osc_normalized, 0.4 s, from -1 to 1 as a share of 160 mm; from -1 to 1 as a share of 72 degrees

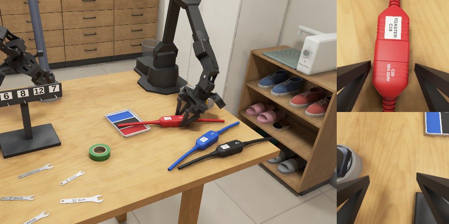R 151 -36 131, -11 53 -84, 98 20 -1, 60. L 371 361 17, -9 -43 -90, -96 28 -3, 56. Camera 1174 -227 619, -72 48 -50, 51 86 8

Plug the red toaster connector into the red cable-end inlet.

[-0.001, -0.002, 0.000, -0.001, 0.002, 0.000, -0.82, -0.007, 0.002, 0.270, 0.002, 0.010, 0.007, -0.69]
